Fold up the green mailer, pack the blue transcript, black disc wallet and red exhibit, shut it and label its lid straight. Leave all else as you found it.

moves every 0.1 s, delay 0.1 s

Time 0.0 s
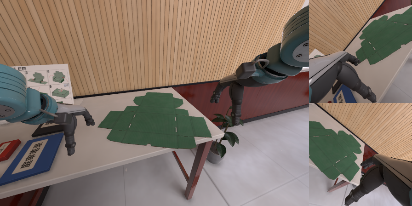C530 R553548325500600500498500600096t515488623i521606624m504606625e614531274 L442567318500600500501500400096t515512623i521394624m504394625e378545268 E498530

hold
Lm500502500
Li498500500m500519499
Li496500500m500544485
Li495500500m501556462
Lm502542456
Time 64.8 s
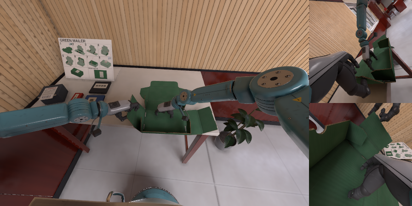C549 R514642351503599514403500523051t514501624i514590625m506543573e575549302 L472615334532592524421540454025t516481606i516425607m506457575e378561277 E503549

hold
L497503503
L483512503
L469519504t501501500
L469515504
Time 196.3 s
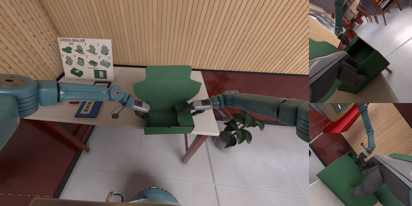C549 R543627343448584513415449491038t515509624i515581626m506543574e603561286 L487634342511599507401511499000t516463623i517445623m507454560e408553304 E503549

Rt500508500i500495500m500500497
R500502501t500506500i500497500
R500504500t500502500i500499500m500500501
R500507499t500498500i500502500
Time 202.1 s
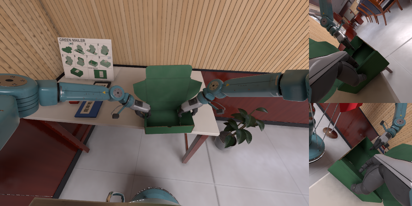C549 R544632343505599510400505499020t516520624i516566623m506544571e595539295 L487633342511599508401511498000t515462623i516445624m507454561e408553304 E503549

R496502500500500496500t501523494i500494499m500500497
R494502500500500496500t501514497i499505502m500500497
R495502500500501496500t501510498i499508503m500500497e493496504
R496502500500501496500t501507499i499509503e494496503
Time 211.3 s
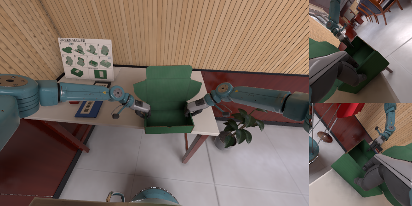C548 R548634344490599511400491497000t517536623i517553622m507545559e604555287 L487634343511599508401511498000t515462623i516445624m507454561e409553305 E503549

hold
hold
R502515499498499502500t503529486i504478488m500500503
R504516499498499505500t502524490i503483492
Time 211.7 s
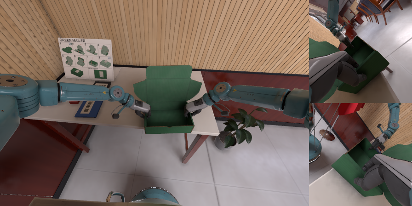C548 R548634344494599511400495498000t516535623i517552622m507545559e604553288 L487634343511599508401511498000t515462623i516445624m507454561e409553305 E503549

Rt501521492i502487494
Rt501519493i502489495
Rt501517494i502490496
Rt501516495i502492497
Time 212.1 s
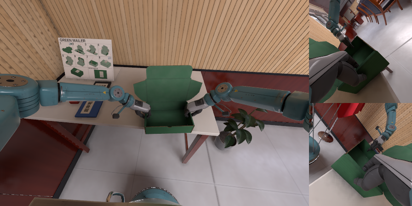C548 R548634344490599511401490497000t516535623i517553622m507546560e604555287 L487634343511599508401511498000t515462623i516444624m507454561e409553305 E503549

R503517499499500501500t501515495i501493497
Rt501514496
Ri500494497
Rt500513496
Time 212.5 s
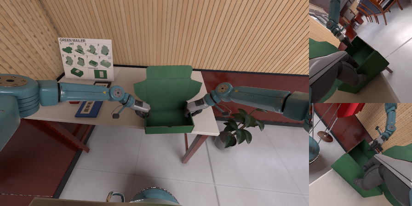C548 R548634344489599511401490497000t516534623i517553623m507546560e605556287 L487634343511599508401511498000t515462623i516444624m507454561e409553305 E503549

Ri501494498
R503520499
R503522499
R503522499i501495498
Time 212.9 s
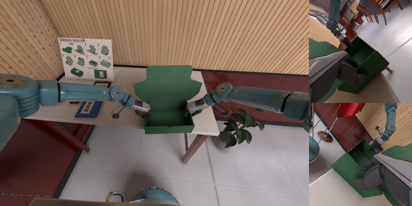C548 R548634344489599511401490497001t516534623i517553623m507546560e605556287 L487634343511599508401511498000t515462623i516444624m507454561e409553305 E503549

R504522499
R504521499
hold
hold
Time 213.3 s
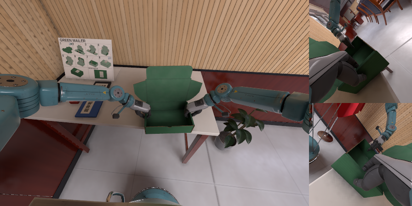C548 R548634344489599512401490497001t516533623i517553622m507546560e604556288 L487634343511599508401511498000t515462623i516444624m507454561e409553305 E503549

hold
hold
hold
R504516499 L500508499t505470485i506528485
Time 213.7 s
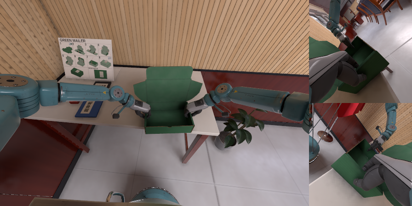C548 R548634344489599512401490497001t516533623i517553622m507546560e605556288 L487634343511599508401511498000t515462623i516444624m507454561e409553305 E503549

R504511499 L500506499t504475488i505523488
R503506499t501513496 L500504499t504478491i504520491
R503502500 L500503501t503481492i503518492
R502502505499501500500 L500502508499501500500t503483493i503516493
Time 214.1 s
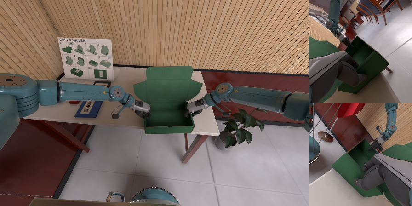C549 R548634343490599511401490497001t516534623i517554623m506546561e605555287 L487633342511599507401511498000t515462623i516444624m507454561e409553304 E503549

R502502511499503501500t501513496i501492497 L500503516500502500500t503484494i503515494
R501502515500503501500 L499503520500503500500t503485495i503514494
R501502515500503500500 L499503521500503500500
R500502515500503500500i502491497 L499503522499503500500t502486495
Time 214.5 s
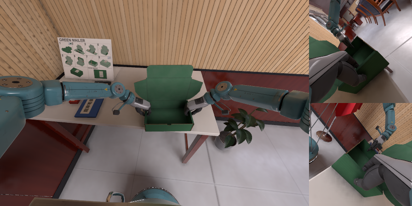C549 R548634347490599511400490500001t516535623i517555623m507546562e601556289 L487633348511599507401511502000t516462623i517443624m507455562e413556305 E503549

R500502515500504501500 L499503522500503500500i501513495
R500502515500504501500t501513496 L499503522500503500500t502487495
R500502514500503500500 L499503522500503500500
R500502514500503500500 L499503522500503501500
